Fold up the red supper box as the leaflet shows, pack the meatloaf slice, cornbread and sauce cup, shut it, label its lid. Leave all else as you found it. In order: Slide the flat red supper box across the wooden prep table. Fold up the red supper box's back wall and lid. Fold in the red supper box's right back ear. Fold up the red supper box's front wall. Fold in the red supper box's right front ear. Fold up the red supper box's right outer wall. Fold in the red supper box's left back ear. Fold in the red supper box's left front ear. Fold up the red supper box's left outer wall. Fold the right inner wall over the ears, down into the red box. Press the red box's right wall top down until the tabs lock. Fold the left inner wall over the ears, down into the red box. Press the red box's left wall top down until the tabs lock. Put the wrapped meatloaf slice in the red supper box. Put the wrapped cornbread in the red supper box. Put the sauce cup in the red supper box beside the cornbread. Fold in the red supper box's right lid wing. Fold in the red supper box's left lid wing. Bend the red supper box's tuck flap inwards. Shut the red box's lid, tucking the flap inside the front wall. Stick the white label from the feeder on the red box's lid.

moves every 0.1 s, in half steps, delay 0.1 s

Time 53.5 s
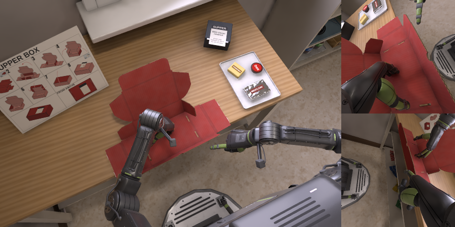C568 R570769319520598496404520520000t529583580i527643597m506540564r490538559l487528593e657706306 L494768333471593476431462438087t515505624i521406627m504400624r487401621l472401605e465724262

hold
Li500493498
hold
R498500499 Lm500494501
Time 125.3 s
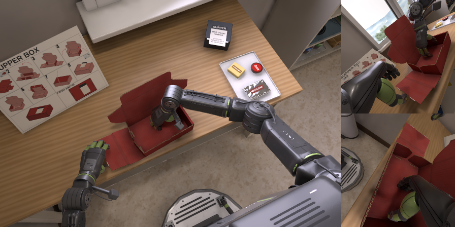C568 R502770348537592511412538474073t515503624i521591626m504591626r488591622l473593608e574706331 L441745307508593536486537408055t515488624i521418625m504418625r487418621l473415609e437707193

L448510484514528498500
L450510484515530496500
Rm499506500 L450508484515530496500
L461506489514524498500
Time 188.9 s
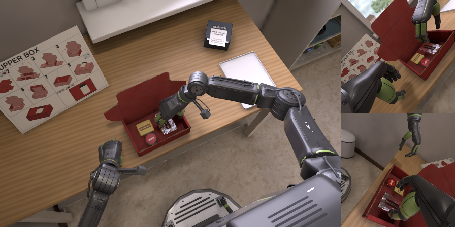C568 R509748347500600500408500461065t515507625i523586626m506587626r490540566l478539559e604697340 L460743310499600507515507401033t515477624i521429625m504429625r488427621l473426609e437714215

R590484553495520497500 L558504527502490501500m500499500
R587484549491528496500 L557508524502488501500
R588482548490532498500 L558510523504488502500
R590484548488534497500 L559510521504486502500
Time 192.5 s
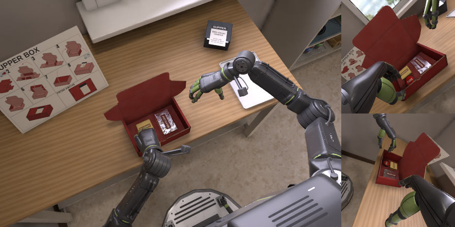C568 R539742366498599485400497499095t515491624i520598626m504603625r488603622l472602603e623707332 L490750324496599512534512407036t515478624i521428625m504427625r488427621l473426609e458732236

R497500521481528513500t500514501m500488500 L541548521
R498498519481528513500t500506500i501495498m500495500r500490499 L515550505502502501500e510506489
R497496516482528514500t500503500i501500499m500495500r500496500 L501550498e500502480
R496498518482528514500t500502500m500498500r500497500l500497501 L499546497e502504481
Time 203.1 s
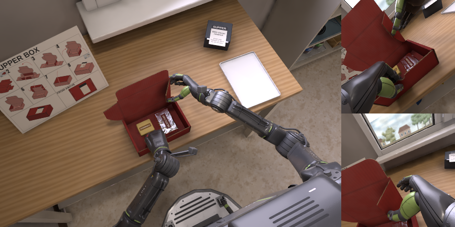C568 R502739373413549493492500600066t516506624i521587625m504587625r488589622l472587609e610731314 L493763327496599514533515407000t516461624i522449626m504450625r488452622l472451609e462736234

Rt499500500i500495500m500495500r500495500l500495500
R498502499498498499500i500495500m500495500r500495500l500495500
R496500498i500495500m500495500r500495500l500496500 Li498522489r501505497
R496500498501498498500i500495500m500495500r500495500l500495500
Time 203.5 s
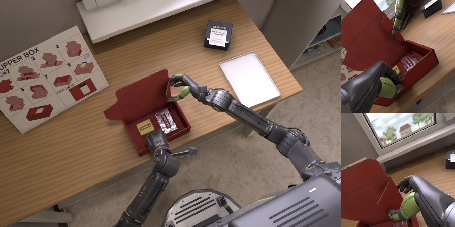C568 R502739373414550492491501600060t514506624i521581625m504581625r488583622l472581609e611730315 L493763327496599514533515407000t515461624i521449626m505450625r488452621l472451609e462736234

Ri500495500m500495500r500495500l500495500
R498500499500498500500i500495500m500495500r500495500l500495500
Ri500495500m500495500r500495500l500495500
R496500498500498500500i500495500m500495500r500495500l500495500
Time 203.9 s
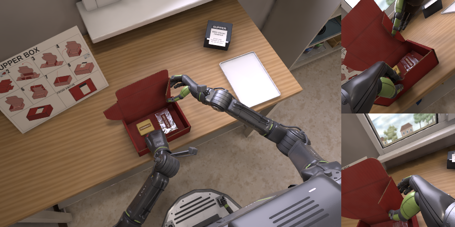C568 R501739372414550490489500599054t514506624i521574625m504574625r488576622l472574609e611729315 L493763327496599514533515407000t515461624i521448626m505450625r488452621l472451609e462736234

Ri500495500m500495500r500495500l500495500
R498502499500498500500i500495500m500495500r500495500l500495500
R496502498i500495500m500495500r500495500l500495500
R496500498500498500500i500495500m500495500r500495500l500495500
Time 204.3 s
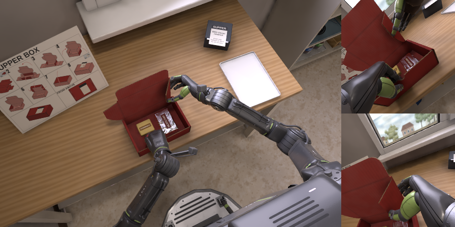C568 R501739372414550489487500599048t514506624i521569625m504569625r488571622l472568609e611729316 L493763327496599514533515407000t515461624i521448626m505450625r488452621l472451609e462736234

Ri500495500m500495500r500494500l500495500
R498502499500498500500i500495500m500495500r500495500l500495500
R496502498i500495500m500499500r500494500l500495500
R497500496500498500500i500495500m500501500r500500499l500494500
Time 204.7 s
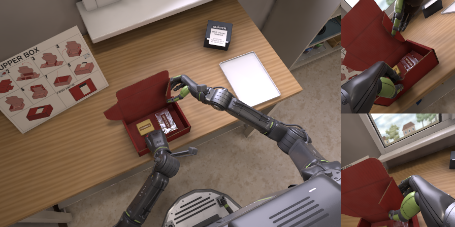C568 R501739372414550488486500599044t514505624i521563625m504564626r488566622l472562609e611728317 L493763327496599514533515407000t515461624i521448626m505450625r488452621l472451609e462736234

R495500496i500495500l501494500
R496500498500498500500i500494500l501494500
R496500498500498500500t502513500i500496498m500497499l500501500
R498500499500498500500t503527498i499490496m500493498r500498500l500503500
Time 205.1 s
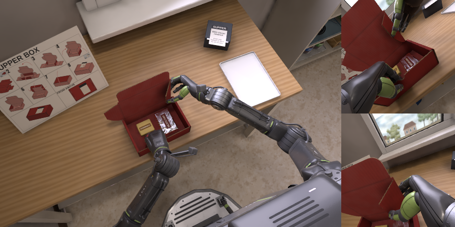C568 R500739371415550486484500599041t513506624i521559626m504565625r488567621l473556609e611728317 L493763327496599514533515407000t515461624i521448626m505450625r488452621l472451609e462736234

R496500498499498502500t504539493i499485493m500490496r500497499
R498500499500498500500t503534492i499484493m500492497r500497499
R499500497500498500500i499481492m500489497r500497500l500497500 Li497523489m500505498
R499498497500498500500t500506499i499485496m500491499r500500501l500492500
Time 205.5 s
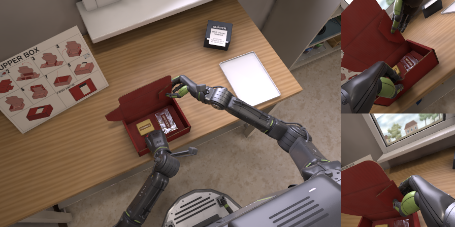C568 R500739371415550485483500598003t515536621i520551623m504556622r488564620l472559609e611727318 L493763327496599514533515407000t515461624i521448626m505450625r488452621l472451609e462736234

R498500499i499484496r500500501l500491500
Rt502510497i499483494m501491498r500498500l500493500
Rt502516495m501492497
Rt503520493i497484492m501492497r500497499
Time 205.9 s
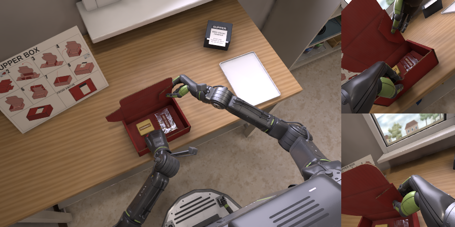C568 R500739371415550484482500598002t513532622i520547624m504551624r488562621l472549610e612727318 L493763327496599514533515407000t515460624i522448626m505449625r488452621l472451609e462736234

R499500497t502510497i499492496m500496498r500499500
R502500496500504500500t501500500i502500500m499501500r500502500l500501500
R504500497500506500500t501497500i502502500m499503500r500505501l500504500
R505498498500506500500t501496500i502505500m500505499r500507500l500505500
R505498498500506500500t501489501i502517501m500513500r500511500l500515500
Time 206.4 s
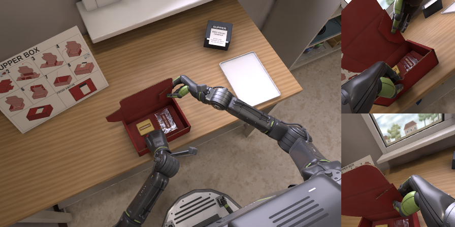C568 R501739371414550487485500599009t513529622i522550625m504556624r488565621l472552609e612728316 L493763327496599514533515407000t515460624i522448626m505449625r488452621l472451609e462736234

R507498499500506500500t502481501i501527499m500519500r500511500l500525500
R504498500500506500500t503480501i499524499m501517500r500507501
R504496500500506500500t503484500i498513499m501513500l501512499
R504498500500504500500t503490500i498502501m500504501l501504499
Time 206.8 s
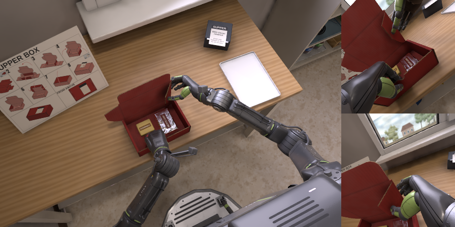C568 R502738371414550491489500599049t514510624i523575624m504574624r488575622l472575610e611730314 L493763327496599514533515407000t515460624i522448626m505449625r488451621l472451609e462736234

R504498500500504500500t502496500m500500501
R504498500500506500500t502499501
R505498498500506500500t501502501
R510500502500504500500t500504501 Li497524488m500506497r501504498l501500500
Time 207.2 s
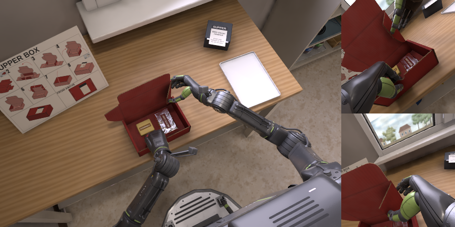C568 R503737371414550494493500600056t516504624i521575625m504575625r488575622l473577609e611731312 L493763327496599514533515407000t515460624i522448626m505449625r488451621l472451609e462736234

R515500507t500506501
R517500510t499506500
R519500511t499506500
R521500512t499505500
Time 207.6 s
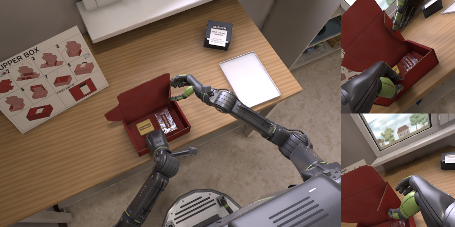C568 R507737373413550495494500600050t516510625i521575625m504575625r488575622l473577609e614731313 L493763327496599514533515407000t515460624i521448626m504449625r488451621l473451610e462736234

R525500514e524486509
R529500514t500501500e531484510
R536502512500498500500t500501500
R547502509500496500500t500504500
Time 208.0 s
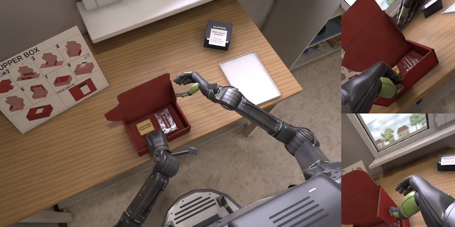C568 R512737376413550495494500600047t515513625i521575625m504575625r488575622l473577609e621727315 L493763327496599514533515407000t515460624i521448626m504449625r488451621l473451610e462736234

R557500506500492500500t500505500
R548500505500492500500
R525500503
hold
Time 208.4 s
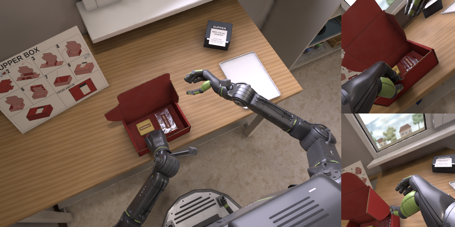C568 R523737377414550491489500599043t515518625i521575625m504575625r488575622l473577609e631722316 L493763327496599514533515407000t515460624i521448626m504449625r488451621l473451610e462736234

hold
hold
Rt500504499i500498500m500499500r500497500l500497500 L500508496t500484494i499513495m500503499r500502499
Rt500512498i500494499m500497499 L500498496t501500500i500501500m500501500r500501500
Rt500505500i500498500m500499500 L500498496t500502500i500498500m500498500r500498500l500498500
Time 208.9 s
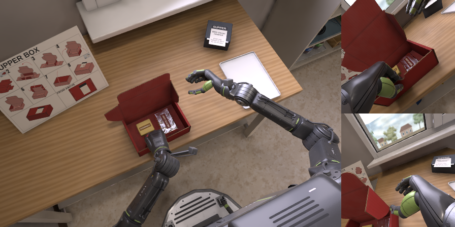C568 R523737377414550491489500599040t516520624i521574625m504575625r488574622l473576609e631722316 L493763327496599513533514407000t516461624i522448626m504449625r488451621l473451610e462736234

Rt500511498i500494499m500496499 Lt500504500i499496500m500496500r500496500l500495500
Rt499496501i500501501m500499501 Lt499509500i500488500m500489500r499484502l500488500
R500500496501498498500 L501496498t499523499i500475497m500478500r500475501l499478501
R509500486503490488500 L501474498t499532500i499468498m500468500r500472500l500473501
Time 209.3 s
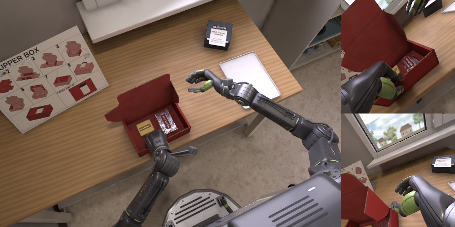C568 R523737377414550490489500599029t515527624i521570625m504572625r488572622l473574609e631722316 L493763326496599513533513407011t515468624i522442627m504442626r488441622l473443610e462736234

R518502475508482477500t500497500i500501500 L500448500i499471498r500473499l499473500
R522502471508478473500 L500438500t500514500i499483500m500483500l500479497
R521504470508478473500 L494442495i500494500m500492499r500490499l501488497e486486520
R521504470508478473500 L461460475498498490500l501495498e463480485
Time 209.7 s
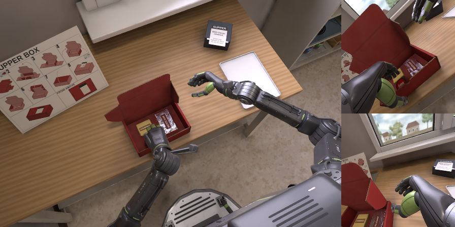C568 R527738372425564483476498597035t515522624i521572626m504572626r488572622l473574609e637713320 L493752326496599513533514407071t515497624i521409625m504412626r488411622l472411609e461734238

R521504470508478473500 L422478455494496480500e442472444
R521502468508478473500 L404486445491494476500e434464423
R518502466508478473500 L405486447494496475500l499496499
R510506465510480474500 L407486459499496473500
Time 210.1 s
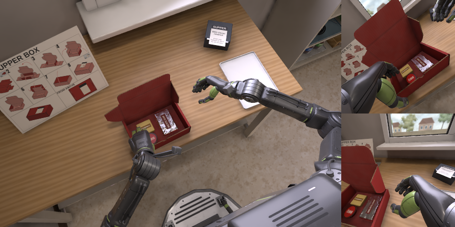C568 R532740365443579477460498592035t515522624i521572626m504572626r488572622l473574609e640706323 L477747317509599509537505407073t515497624i521409625m504409625r488409621l473411609e447726223

R499508460514482474500 L404486473505494471500
R485510451517486473500 L400486487510492469500
R473512445521488474500 L402486496513492467500
R469514444523490475500 L406488507515490467500
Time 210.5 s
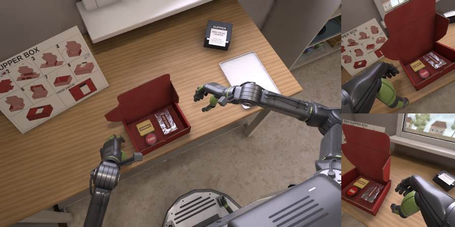C568 R532743356463591481449498586035t515522624i521572626m504572626r488572622l473574609e635708325 L457744313531594514542500409073t515497624i521409625m504409625r488409621l472408608e439716209

R467514443523490475500 L414490519517490468500
R463516443523492475500e438520515 L428494537517490468500
R455516444522494477500 L438498553516488470500
R438516449518496484500 L444500560518488471500
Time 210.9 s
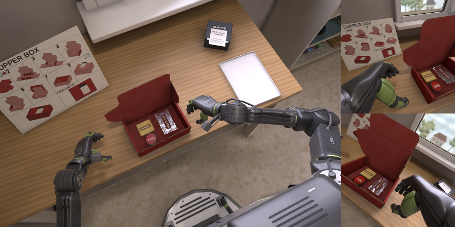C568 R525746344482598496442493581035t515522624i521572626m504572626r488572622l473574609e622713328 L439741319551581528548500412073t515497624i521409625m504409625r488409621l472408608e439716212

R420518449516498490500 L447500561518490471500
R412520448515502492500 L457506573517490473500
R415522451514502493500 L471512586518488475500
R445532468511500496500e432518484 L480518595518488475500
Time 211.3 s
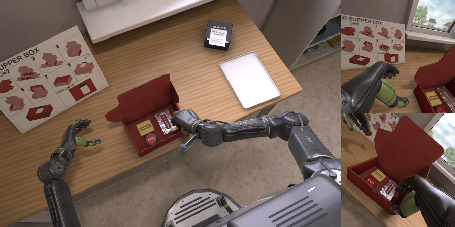C568 R507750333490599508441488580035t515522624i521572626m504572626r488572622l473574609e598721325 L429741335565564542554500416073t515497624i521409625m504409625r488409621l472408608e443721229

R476544485505500498500e473514487 L486518591515488476500
R495554496e498514486 L497510558509492486500
R502552496e507514485
R504532497 L503500499
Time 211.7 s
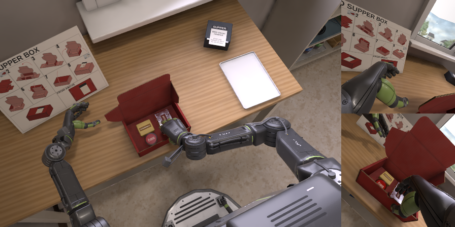C568 R501760330492599511441486579035t515522624i521572626m504572626r488572622l473574609e595723322 L427743351570550551559499420073t515497624i521409625m504409625r488409621l472408608e447721242

hold
hold
hold
hold
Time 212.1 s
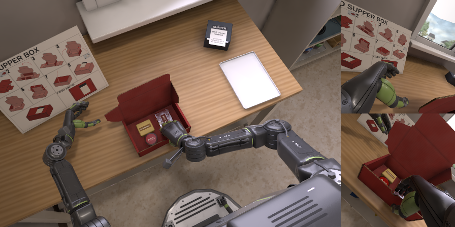C568 R502763330492599511441486579035t515522624i521572626m504572626r488572622l473574609e596724322 L427744351570550552560500420073t515497624i521409625m504409625r488409621l472408608e447722242

hold
R504498497
hold
hold
hold
